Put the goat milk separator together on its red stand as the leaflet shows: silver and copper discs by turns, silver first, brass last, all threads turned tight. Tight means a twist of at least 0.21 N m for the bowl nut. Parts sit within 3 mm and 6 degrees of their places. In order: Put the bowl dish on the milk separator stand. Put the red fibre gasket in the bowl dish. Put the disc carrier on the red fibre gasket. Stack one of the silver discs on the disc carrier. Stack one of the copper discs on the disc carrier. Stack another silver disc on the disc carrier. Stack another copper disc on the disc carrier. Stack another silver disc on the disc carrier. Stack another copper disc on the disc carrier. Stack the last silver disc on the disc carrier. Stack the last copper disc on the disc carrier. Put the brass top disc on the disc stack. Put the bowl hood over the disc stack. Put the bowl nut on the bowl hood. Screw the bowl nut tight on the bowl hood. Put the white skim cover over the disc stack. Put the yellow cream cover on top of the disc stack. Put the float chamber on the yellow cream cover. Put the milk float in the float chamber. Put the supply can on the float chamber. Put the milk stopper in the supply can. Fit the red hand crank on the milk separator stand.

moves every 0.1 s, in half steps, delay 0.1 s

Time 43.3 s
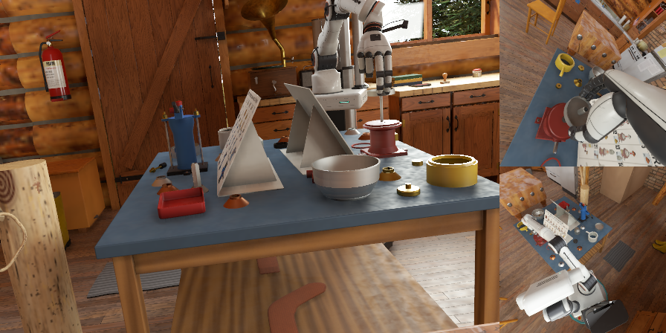C514 R608541626497600501480500402083t522514677i533618678m509619678r486561579l468559572e603457761

R499584502
R499576502
R499554502
R499534502
R499514502
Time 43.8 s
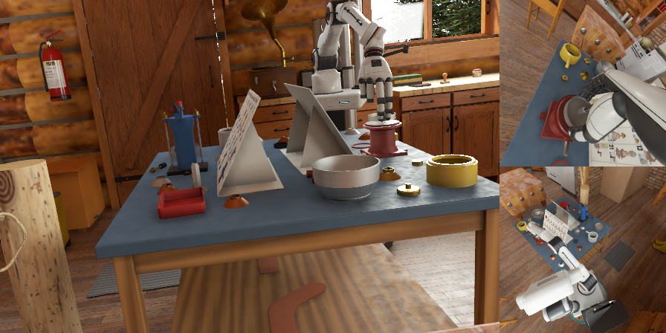C514 R608560626497600500480500402083t522514677i533618678m509619678r486561579l468559572e603462758

hold
hold
hold
hold
Rt499513500m501493499
R500496500
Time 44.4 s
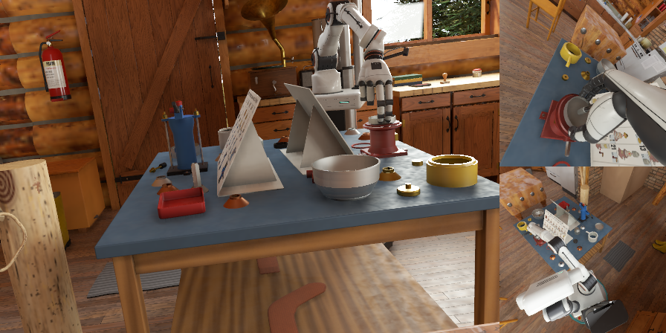C514 R608560626497600500480500402083t522514677i533618678m509619678r486561579l468559572e603462758

hold
hold
hold
R501498502t501507500i499497500m500497500
Rt501500500i500499500m500499500
Rt500499500i500501500m500501500
